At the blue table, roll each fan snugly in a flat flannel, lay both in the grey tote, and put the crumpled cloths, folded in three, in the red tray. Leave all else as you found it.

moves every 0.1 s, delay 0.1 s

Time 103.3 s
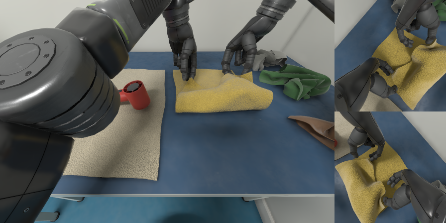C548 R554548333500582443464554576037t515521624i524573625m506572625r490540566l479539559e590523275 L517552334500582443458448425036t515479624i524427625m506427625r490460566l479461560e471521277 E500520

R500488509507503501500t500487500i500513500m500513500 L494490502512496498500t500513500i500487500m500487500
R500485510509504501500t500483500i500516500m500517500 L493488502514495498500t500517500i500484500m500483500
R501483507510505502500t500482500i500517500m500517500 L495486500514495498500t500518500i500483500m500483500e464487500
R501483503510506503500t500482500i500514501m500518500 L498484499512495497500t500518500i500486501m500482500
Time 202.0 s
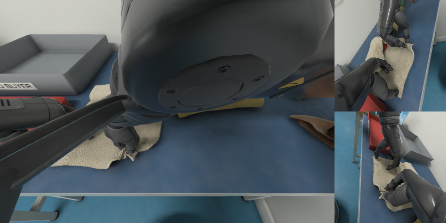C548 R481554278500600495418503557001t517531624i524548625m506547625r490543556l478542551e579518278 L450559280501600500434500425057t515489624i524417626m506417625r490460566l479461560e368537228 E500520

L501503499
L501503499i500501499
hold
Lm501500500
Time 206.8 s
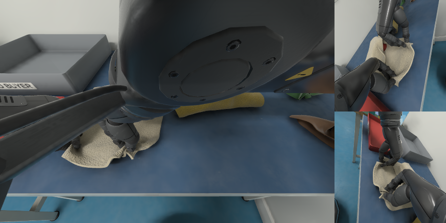C548 R481552279500600495418503557001t517531624i524548625m506546625r490543556l478542551e579517278 L450557281500600497433498426000t518460623i526447626m506448623r490457556l478458551e369537230 E500520

R504485507497502500500 L503480509495500500500t502470485i493522490
R503484509497502500500 L502481510495500500500
R503483511496503499500 L502481511494500501500i493522490
R503482513495504499500 L502481512494499501500
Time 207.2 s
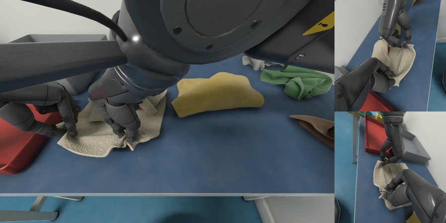C548 R482547282500600491419505559001t517531624i524548625m506546625r490543556l478542551e579516277 L450550284500600491432493427000t517460623i525447627m502451622r490457556l478458551e372533237 E500520

R503482515494505499500 L502483513493499500500
R503484515493505499500 L502484514493499500500
R503485516493505499500 L502485514493499500500t502469484
R503486516494505499500 L502487515494499501500e512490516
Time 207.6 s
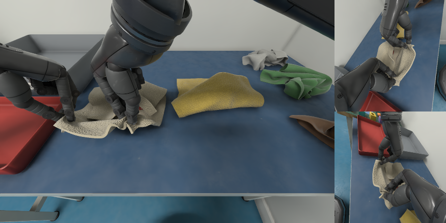C548 R483540287501599483423511563001t517531624i524548625m506546625r490543556l478542551e577514277 L451543289500598482433487427000t518460623i527447627m502452622r490457556l478458551e376530244 E500520

R503486517494506499500 L501489515494498501500e512490515
R502487517494506499500 L501489516494497501500e513490515
R502489519494506498500 L501490517494496501500
R502489520494506498500 L502490519494496502500
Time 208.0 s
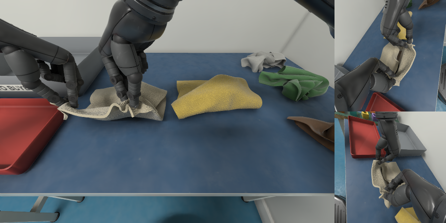C548 R483537294500597475428518567001t516531624i524548625m506546625r490543556l478542551e574514278 L451541296500597474435480427000t518460623i527447627m502452622r490457556l478458551e381527250 E500520

R502490520494507498500 L502491520493496502500
R502490520494507498500t503538483 L502491519493495502500
R502491520494507498500 L501493519494495502500
R502493519494506498500 L501494519495495502500
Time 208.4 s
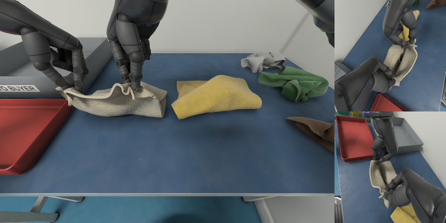C548 R484533302500594467434525571001t516531624i524548625m506546625r490543556l478542551e569513278 L451537303500594465440472425000t518460623i527447627m502452622r490457556l478458551e387524257 E500520

R501496519494505498500 L501496519495496502500
R501498520495505498500 L501498520495497502500
R502500520495505498500 L501501520495497502500
R502502521495504498500 L501503521495497502500
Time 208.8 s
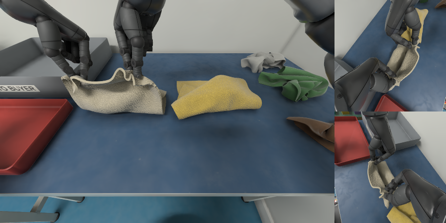C548 R484532310500591459441533573001t516531625i524548625m506546625r490543556l478542551e562512279 L451536311500591458445465424000t518460623i527447626m502452622r490457556l478458551e393522262 E500520

R502503521495504498500 L502504521495497502500e518496513
R501504520496504497500 L501506521496497502500
R502505519497504498500 L501506520497497502500m503508496
R502505517498503498500e478499498 L501507518498498501500
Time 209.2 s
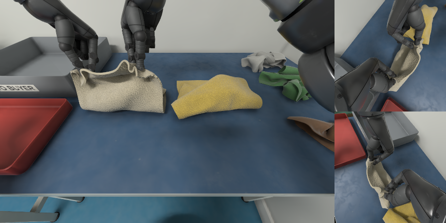C548 R484533318500588452446540574000t516531625i524547625m506546625r490543556l478542551e554512279 L452537319500588452449458425000t518460623i527447626m502452622r490457556l478458551e400520267 E500520

R502507516498503499500e480500498 L501508516498499501500m501510495
R501507514499503499500 L501510515t500467483
R501508512500503499500 L501510513i490522490
R502512510501502498500 L501513511m499511494e507503505
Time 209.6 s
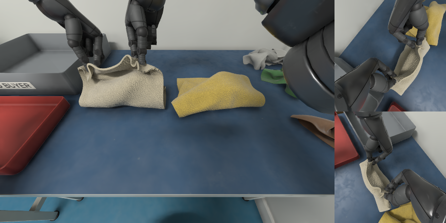C548 R484533323500586450450544575000t515531625i523547625m506546625r490543556l478542551e548510277 L452539324499586449451455425000t520460623i527447627m506451622r490457556l478458551e405520270 E500520

R502517510501502498500 L501516511
R501519509 L501518510
R502519507500502499500 L500519508
R501516505 L500516506
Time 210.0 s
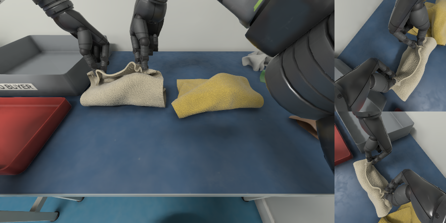C548 R484540328501587450453544576000t515531625i523547625m506546625r490543556l478542551e545514278 L452546330499586449451456425000t519460624i526447627m504452622r490457556l478458551e407522272 E500520

R501512503 L500511503
L500505501
R501507499
hold
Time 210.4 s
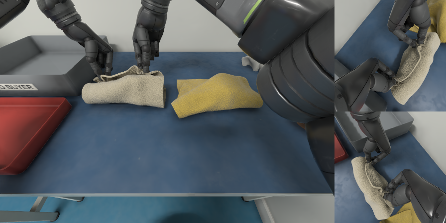C548 R485544331500587450454544577000t515531625i524547625m506546625r490543556l478542551e544516279 L452551332499586449450456425000t519460624i526447627m504452623r490457556l478458551e407525273 E500520

hold
hold
hold
R500504498
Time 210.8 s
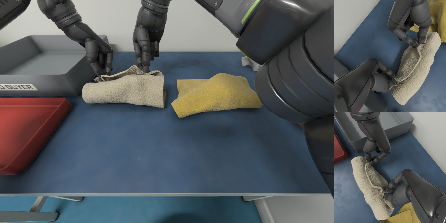C548 R485544331500587450454545577000t515531625i524547625m506546625r490543556l478542551e544516279 L452551332500586449451456425000t519460624i527447627m504452623r490457556l478458551e407525273 E500520

hold
R501503498
R501503498
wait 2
R501502500502500500500 L501498500501500500500
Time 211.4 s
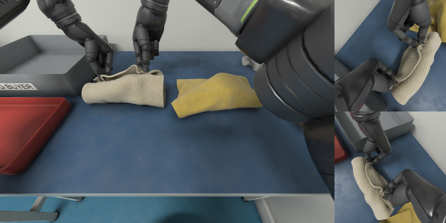C548 R484543331500587450454545577000t515531625i524547625m506546625r490543556l478542551e543516279 L452551332500586449451456425000t519460624i527447627m504452623r490457556l478458551e407525273 E500520

R501500503503501500500 L501497501502500500500
R501500506505501499500 L501496503504500500500
R501501508506501499500 L500495504506500500500
R501501508507501499500 L500496504506500499500
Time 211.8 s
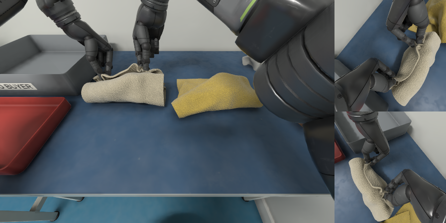C548 R484543333500588453455542579000t515531625i524547625m506546625r490543556l478542551e543515278 L452550333500588452451458424000t519460624i526447627m504452623r490457556l478458551e407524273 E500520

R501501508507501500500 L500497504506500500500
R501502508507501500500 L501499505506500500500
R502502508508501500500 L501499505506500500500
R502503508508501499500 L501500505506499500500
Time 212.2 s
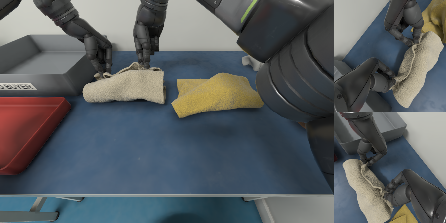C548 R484544337500592461456535583000t515531625i524547625m506546625r490543556l478542551e543515278 L452550336500591459450465421000t519460624i526447627m504452623r490457556l478458551e406524272 E500520

R501503507508501500500 L501501505505499500500i491523489
R500504507508502500500 L501502505505499500500
R501505507508502500500 L501502505506499501500
R501506507507502500500 L501502505506499501500
